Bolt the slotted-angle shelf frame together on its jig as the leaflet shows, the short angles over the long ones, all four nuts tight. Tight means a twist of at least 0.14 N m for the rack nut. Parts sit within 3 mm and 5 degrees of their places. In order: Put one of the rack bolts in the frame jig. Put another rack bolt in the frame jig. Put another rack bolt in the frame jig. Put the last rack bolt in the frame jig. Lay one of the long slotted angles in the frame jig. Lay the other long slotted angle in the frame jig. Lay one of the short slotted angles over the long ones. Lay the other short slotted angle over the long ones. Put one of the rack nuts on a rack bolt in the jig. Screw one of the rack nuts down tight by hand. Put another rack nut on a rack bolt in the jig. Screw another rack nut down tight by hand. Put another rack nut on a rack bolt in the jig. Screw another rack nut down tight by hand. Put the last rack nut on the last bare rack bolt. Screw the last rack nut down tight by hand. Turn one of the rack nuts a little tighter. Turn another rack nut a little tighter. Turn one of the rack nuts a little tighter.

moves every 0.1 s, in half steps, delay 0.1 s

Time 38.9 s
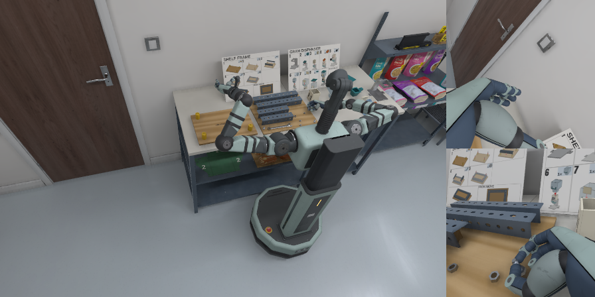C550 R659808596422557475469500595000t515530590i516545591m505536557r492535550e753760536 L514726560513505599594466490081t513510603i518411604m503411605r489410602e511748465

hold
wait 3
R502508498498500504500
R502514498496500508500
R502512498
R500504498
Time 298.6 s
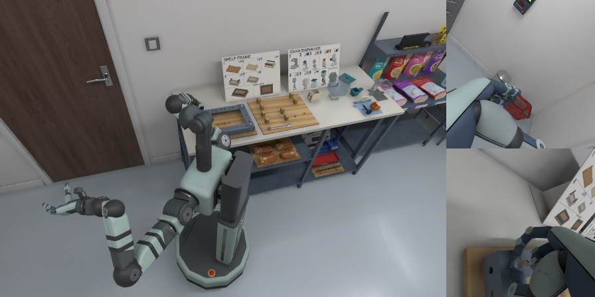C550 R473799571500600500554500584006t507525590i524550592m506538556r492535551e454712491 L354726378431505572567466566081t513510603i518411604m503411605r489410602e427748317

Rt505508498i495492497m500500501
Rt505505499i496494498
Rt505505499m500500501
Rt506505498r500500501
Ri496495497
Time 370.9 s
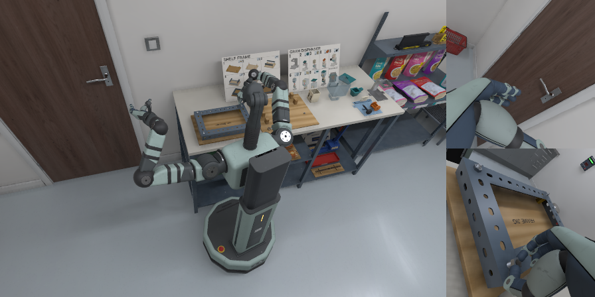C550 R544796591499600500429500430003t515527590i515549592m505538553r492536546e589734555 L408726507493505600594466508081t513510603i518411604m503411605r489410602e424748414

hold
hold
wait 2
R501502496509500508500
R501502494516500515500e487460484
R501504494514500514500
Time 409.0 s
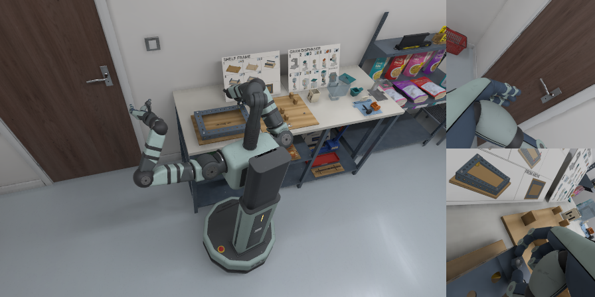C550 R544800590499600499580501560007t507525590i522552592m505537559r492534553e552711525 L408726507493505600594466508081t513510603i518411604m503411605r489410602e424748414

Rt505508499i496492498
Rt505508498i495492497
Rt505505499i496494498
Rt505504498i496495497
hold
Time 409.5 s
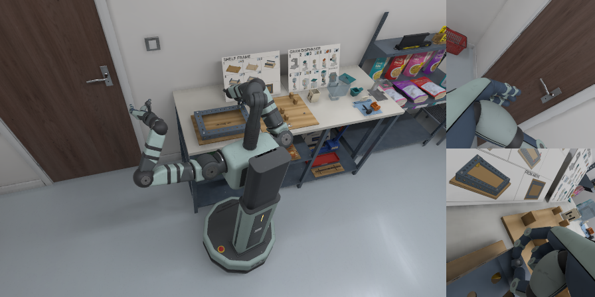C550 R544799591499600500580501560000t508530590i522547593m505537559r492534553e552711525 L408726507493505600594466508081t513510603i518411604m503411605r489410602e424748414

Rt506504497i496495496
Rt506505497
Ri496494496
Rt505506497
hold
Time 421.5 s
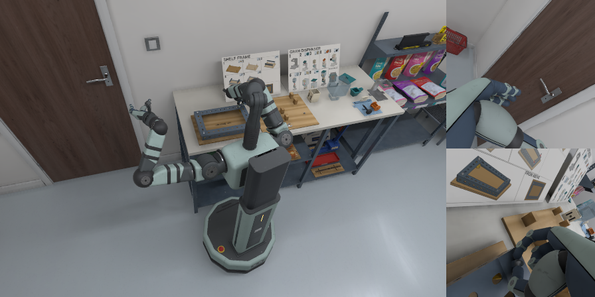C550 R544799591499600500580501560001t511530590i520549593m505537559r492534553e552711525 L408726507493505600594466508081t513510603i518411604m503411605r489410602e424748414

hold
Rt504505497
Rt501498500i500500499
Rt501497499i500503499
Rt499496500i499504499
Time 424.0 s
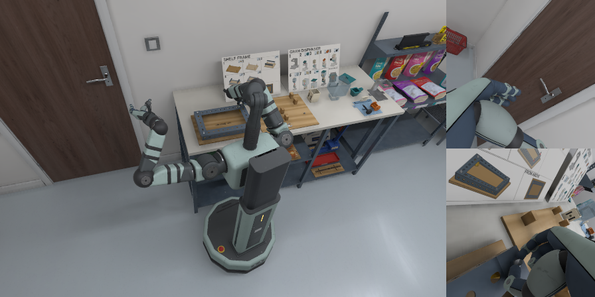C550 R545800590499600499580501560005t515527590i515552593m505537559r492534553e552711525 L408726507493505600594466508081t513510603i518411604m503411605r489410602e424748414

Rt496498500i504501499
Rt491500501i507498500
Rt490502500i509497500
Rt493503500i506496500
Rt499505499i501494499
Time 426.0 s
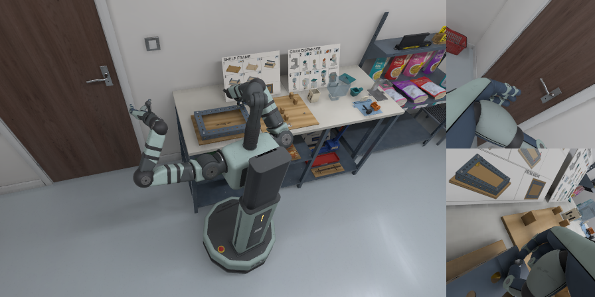C550 R544800590499600499580501560007t516526590i515553592m505537559r492534553e552711525 L408726507493505600594466508081t513510603i518411604m503411605r489410602e424748414

Rt493499500i507500500
Rt490501500i509497500
Rt492503500i508496500
Rt496504500i502495499
Rt502507499i498493498
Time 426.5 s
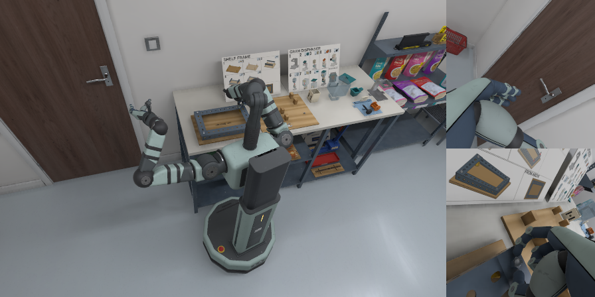C550 R544799590499600499580501560004t506527590i524550592m505537559r492534553e552711525 L408726507493505600594466508081t513510603i518411604m503411605r489410602e424748414

Rt505508498i495492497
Rt506506499
R502500498
hold
Rt505504498i496494497
Rt506504497
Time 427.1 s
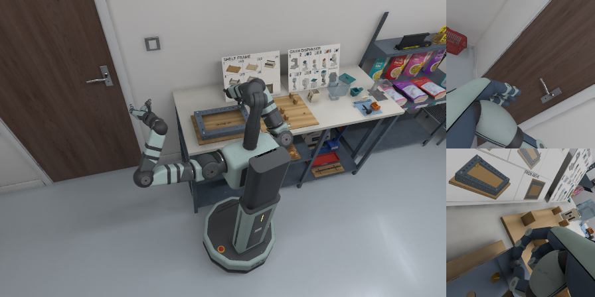C550 R544799590499600499580501560000t509530590i522548592m505537559r492534553e552711525 L408726507493505600594466508081t513510603i518411604m503411605r489410602e424748414

Ri496494497
Rt507504497i497494497
hold
Rt506506497
Rt503499500i498500499
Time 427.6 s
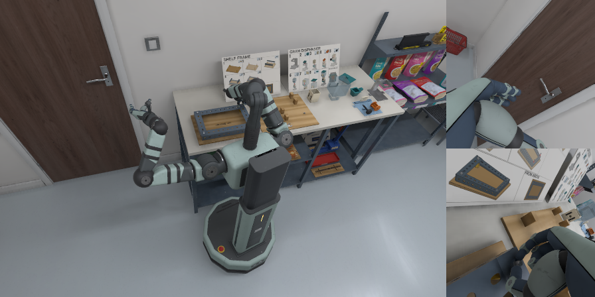C550 R544799591499600500580501560003t513528590i516550593m505537559r492534553e552711525 L408726507493505600594466508081t513510603i518411604m503411605r489410602e424748414

Rt503498500i499502499
Rt502497500i499504499
Rt499497500i501503499
R502498498t494498500i505501500
Rt490500500i508498500
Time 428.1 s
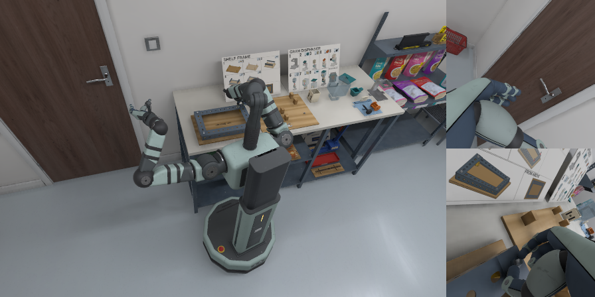C550 R544799590499600499580501560008t514525590i516554592m505537559r492534553e552711525 L408726507493505600594466508081t513510603i518411604m503411605r489410602e424748414

Rt490502500i509496500
Rt495503500i505495500
Rt500506499i499494499
Rt504508498i495492497
Rt505508498i495492497
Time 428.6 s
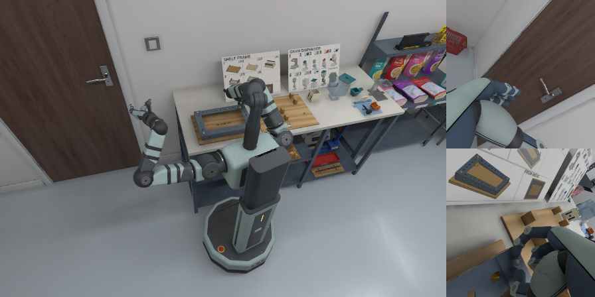C550 R545799590499600499580501560001t506529590i523548592m505537559r492534553e552711525 L408726507493505600594466508081t513510603i518411604m503411605r489410602e424748414

Rt505504499i497494497
R502500498
Rt505503498i496495497
Rt505504498
Rt506504498i496495497
Rt506505497i496494497
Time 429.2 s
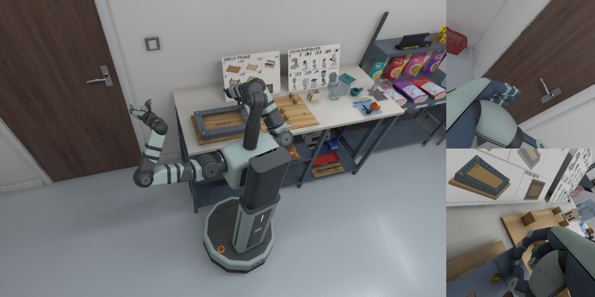C550 R545799591499600499580501560001t510529590i520549593m505537559r492534553e552711525 L408726507493505600594466508081t513510603i518411604m503411605r489410602e424748414

Rt507505497i497494497
hold
hold
Rt502498499i499501499
Rt502497499i499504499
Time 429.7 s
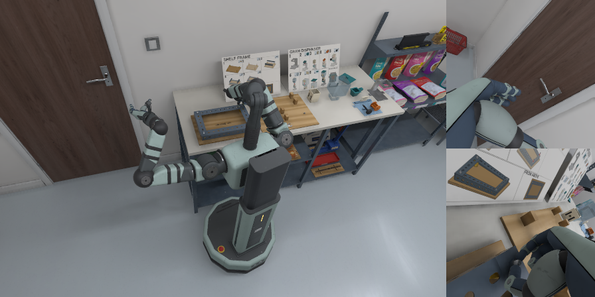C550 R545799590500600499580501560003t514528590i515550593m505537559r492534553e552711525 L408726507493505600594466508081t513510603i518411604m503411605r489410602e424748414

Rt501496500i500504499
R502498498t496497500i503502499
Rt492500500i507499500
Rt490502500i509497500
Rt493503500i507496500
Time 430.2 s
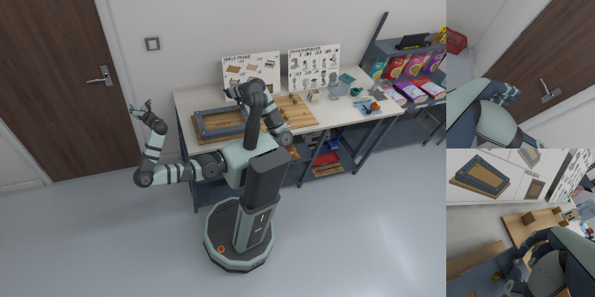C550 R544799590499600499580501560008t510525590i519553592m505537559r492534553e552711525 L408726507493505600594466508081t513510603i518411604m503411605r489410602e424748414

Rt498504500i502495499
Rt503507499i497493498
Rt505508498i495492497
Rt505506499i496494498
Rt505504499
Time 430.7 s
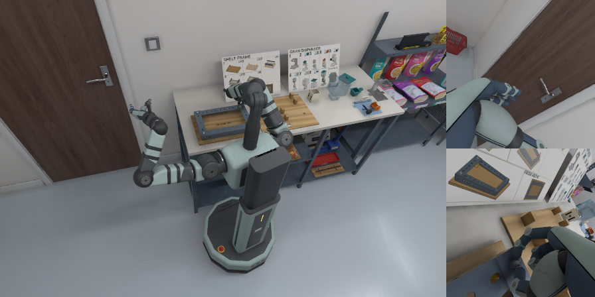C550 R544799591499600500580501560000t508530590i522548592m505537559r492534553e552711525 L408726507493505600594466508081t513510603i518411604m503411605r489410602e424748414

Rt505504498
Rt506504497i497495497
Ri496495497
Rt506504497i496495497
Rt506505497i496494497
hold
Rt505506497
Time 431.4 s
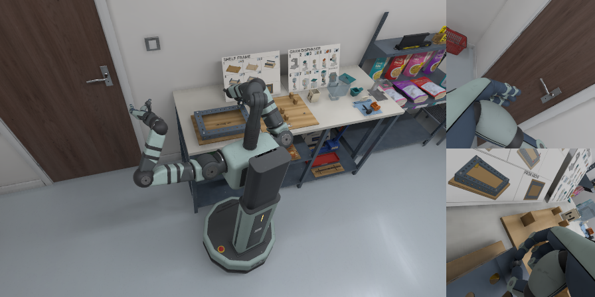C550 R545799591499600500580501560003t512528590i517550593m505537559r492534553e552711525 L408726507493505600594466508081t513510603i518411604m503411605r489410602e424748414

Rt502499499i499500499
Rt502497499i500503499
Ri499504499
Rt498497500i502503500
Rt494499500i506501500
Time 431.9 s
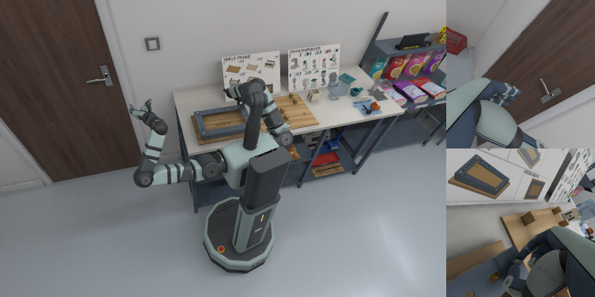C550 R545799590500600499580501560006t516526589i515552592m505537559r492534553e552711525 L408726507493505600594466508081t513510603i518411604m503411605r489410602e424748414

Rt490501500i509498500
Rt490502500i508497500
Rt495504500i504495500
Rt501506500i499493499
Rt505508499i495492498
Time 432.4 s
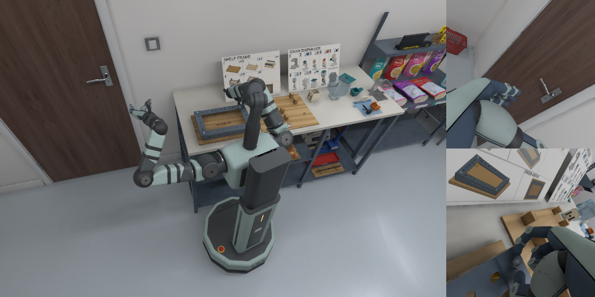C550 R545799590500600499580501560005t505527590i524551592m505537559r492534553e552711525 L408726507493505600594466508081t513510603i518411604m503411605r489410602e424748414

Rt506506499i495493498
hold
Rt505504498i497495497
Rt505504497
Rt506504497i497495496
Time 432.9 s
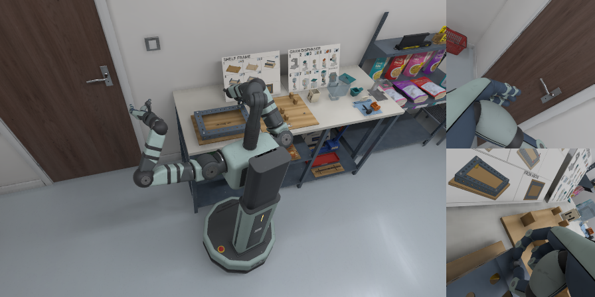C550 R545799591499600500580501560000t509530591i521548593m505537559r492534553e552711525 L408726507493505600594466508081t513510603i518411604m503411605r489410602e424748414

Ri497495497
Rt506505497i496495497
Rt506505497
hold
Rt503506497
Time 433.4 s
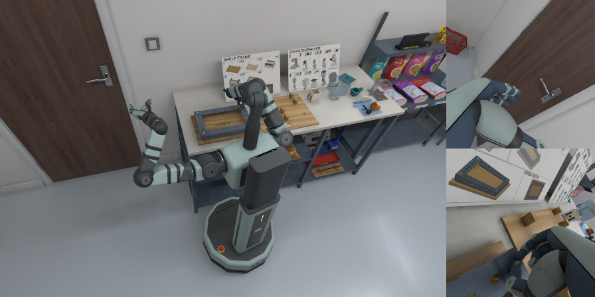C550 R545799591500600499580501560003t513528590i516550593m505537559r492534553e552711525 L408726507493505600594466508081t513510603i518411604m503411605r489410602e424748414

Rt502502498i500497498
Rt502498499i500502499
Rt502497499i499504499
hold
hold
Rt499499500i500501500
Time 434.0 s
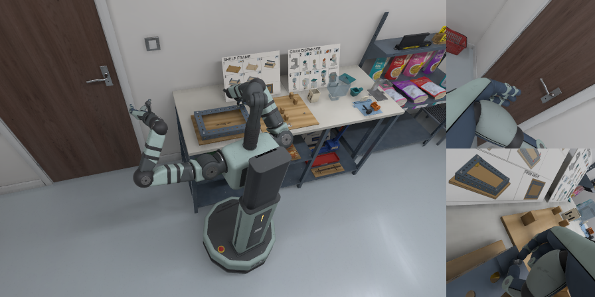C550 R544799590499600499580501560007t516526589i515553592m505537559r492534553e552711525 L408726507493505600594466508081t513510603i518411604m503411605r489410602e424748414

hold
Rt500500501
Rt500499501i500501500m500500502r500500501
Rt499499501m500499503r500499502
hold
Rt499497500i500502500
R502500498m500500501r500500501
R502502498
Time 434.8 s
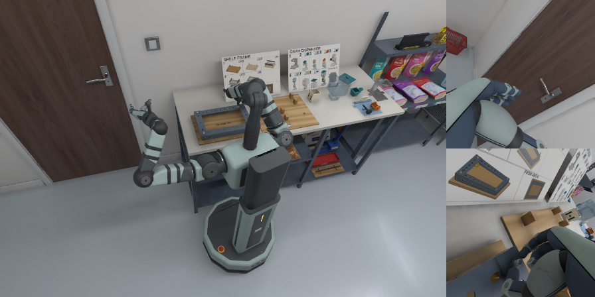C550 R545799590499600499580501560010t515523590i515556592m505536562r492533555e552711525 L408726507493505600594466508081t513510603i518411604m503411605r489410602e424748414

hold
hold
R502500500
hold
R502502498
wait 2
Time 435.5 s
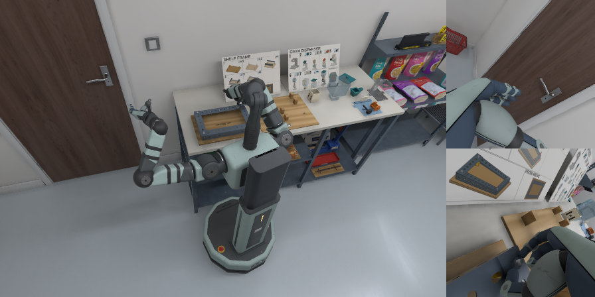C550 R544800590499600499580501560012t515522590i515557592m505536562r492534556e552711525 L408726507493505600594466508081t513510603i518411604m503411605r489410602e424748414

hold
R504502501
hold
R502502498
Ri499501500
hold
R502500498i499502500
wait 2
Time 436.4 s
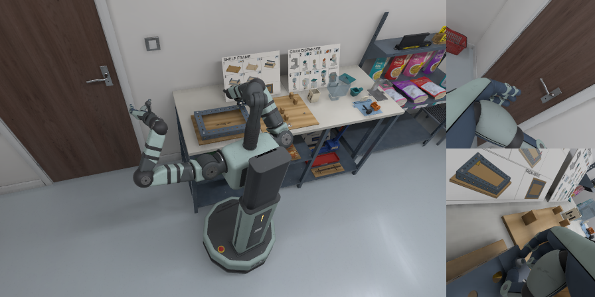C550 R544800590500600499580501560013t515522590i514557591m505536562r492534556e552711526 L408726507493505600594466508081t513510603i518411604m503411605r489410602e424748414

Ri500501501
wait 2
Rt500503500i500498501
Rt500505500i500496500
Ri500495500
Ri501495500
Ri501495500
Rt500501500i501496500
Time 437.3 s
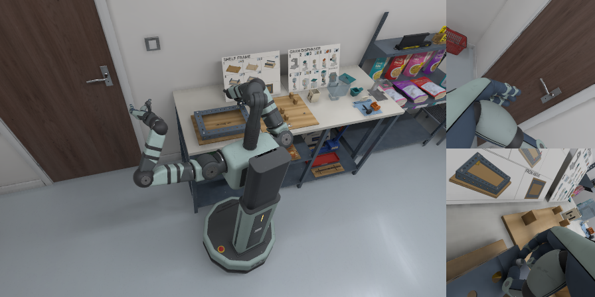C550 R545800590500600499580501560006t515526590i515552591m505536562r492534556e552711526 L408726507493505600594466508081t513510603i518411604m503411605r489410602e424748414

Rt500502500i500501500
Rt500498500i500499500
R502502498t500501499i500497499m500500499r500500499
Rt501504498i501493498m500500497r500500497
Rt501506497i501493497
R500502498m500500497
R500502498t501506498i501493497m500500497r500500498
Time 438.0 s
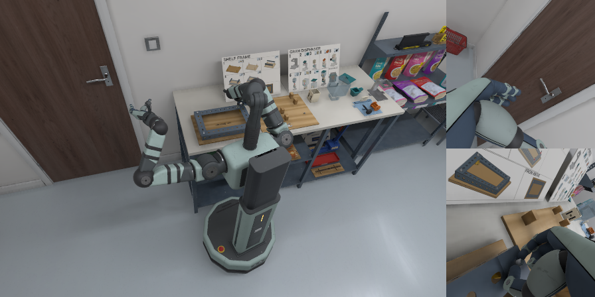C550 R545800590499600500580501560004t515527590i515550591m505536560r492534553e552711526 L408726507493505600594466508081t513510603i518411604m503411605r489410602e424748414

Rr500500498
R502504500m500500497r500500498
Rr500500498
hold
R502502500m500500498r500500498
hold
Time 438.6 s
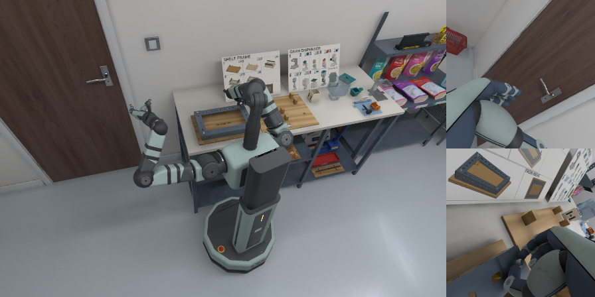C550 R545800591500600500580501560004t515527590i515550591m505537555r492534549e552712526 L408726507493505600594466508081t513510603i518411604m503411605r489410602e424748414

hold
Rt501506497m500501498r500501499
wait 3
Rr500501499
hold
hold
R502502498500506500500
R502502498500518500500
R502500500500500500500
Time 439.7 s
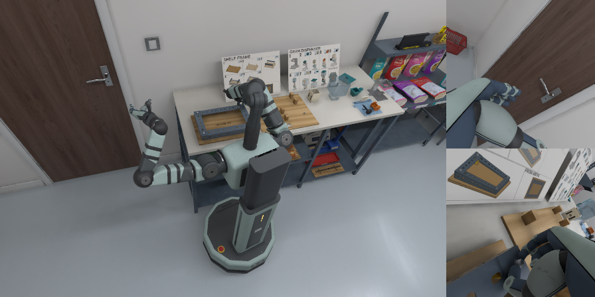C550 R545800591500600500581501559004t514527590i515550591m505538553r492536547e552712526 L408726507493505600594466508081t513510603i518411604m503411605r489410602e424748414

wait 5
Rt500503499i500497499
Rt500499500i500499500
Ri500501500
Rt500499500
R502500498t500499500i500502500
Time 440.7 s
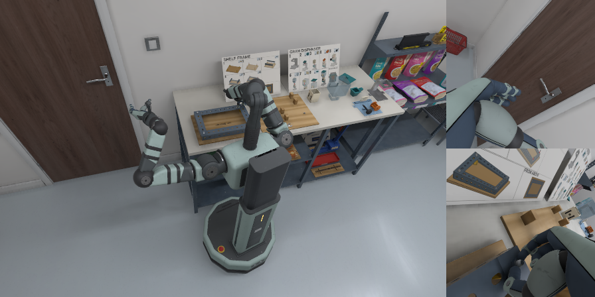C550 R545800591500600500581500559007t514525590i515551591m505538553r492536547e552712526 L408726507493505600594466508081t513510603i518411604m503411605r489410602e424748414

Rt500498500i500502500
Rt500497500i499503500
Rt500498500i499503500
Rt501500500
Rt500501500i500502501
hold
hold
R502498498
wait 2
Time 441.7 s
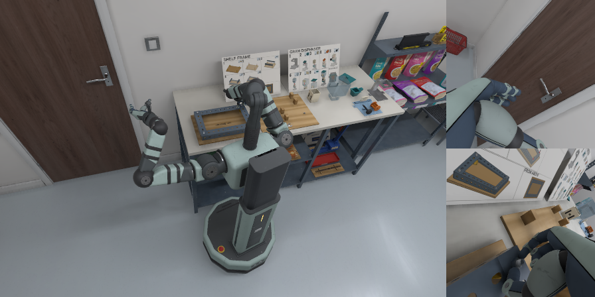C550 R545800591500600500581500559010t514524590i515555591m505538553r492536547e552712526 L408726507493505600594466508081t513510603i518411604m503411605r489410602e424748414

Ri500499500
Re513504518
Re529510535
Ri500501500m500499504r500499503e534514542
Rm500499506r500498505e534518542
Rm500499506r500498505e532522542
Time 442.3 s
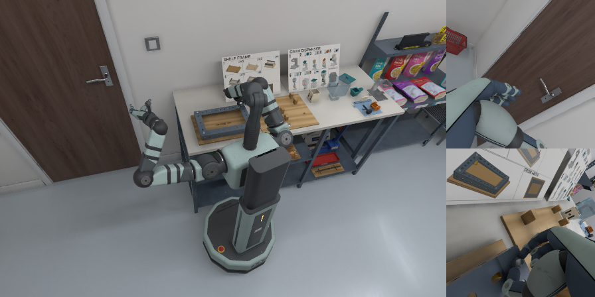C550 R545800591500600500581500559009t514524590i515554591m505537553r492535548e557713531 L408726507493505600594466508081t513510603i518411604m503411605r489410602e424748414

Rm500500505r500499504e530526541
Rr500500503e528530541
Rm500500502e519524530
Rm500500502r500500502
hold
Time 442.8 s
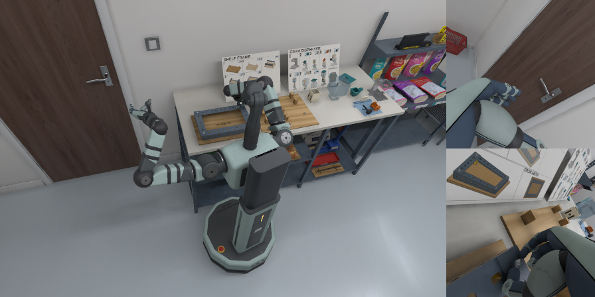C550 R545800591500600500581500558009t514524590i515555591m505536561r492534554e565719542 L408726507493505600594466508081t513510603i518411604m503411605r489410602e424748414

Rr500500501
hold
hold
R502500498500498500500
R502500498500496500500
hold
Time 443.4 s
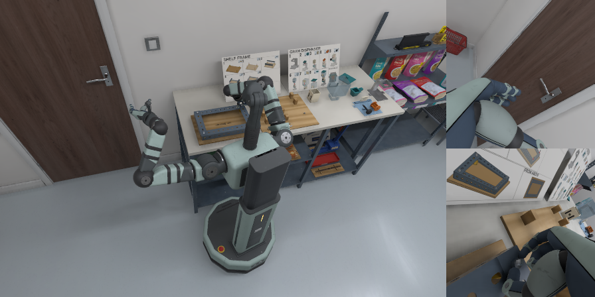C550 R545800590500600500581500559009t514524590i515555591m505536562r492534555e565719542 L408726507493505600594466508081t513510603i518411604m503411605r489410602e424748414

Ri499500500
R504500501
hold
Rt500500501
hold
Ri499501501
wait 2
R502500498t500503500i500497501
Rt501505500i501495500
hold
Rt500498500i500495500
